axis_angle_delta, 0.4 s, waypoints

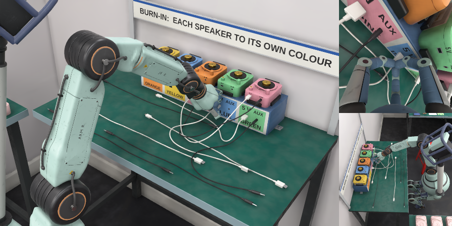R 600 -91 48, 67 -6 -74, 24 -93 29, 0, tips 0 -9 133, 5 3 131, -8 5 133. Base. Camera -481 -704 828, 67 50 -54, 60 -80 1

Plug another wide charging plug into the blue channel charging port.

position: 1.1 -0.1 0.0; rotation: -0.24 -0.95 -0.18 0.3; gripper: 0.1; thumb: 0.0 1.3 -1.0; index: -1.4 -0.8 -1.3; middle: 1.7 -1.1 -1.6
base: 0.0 0.0 0.0
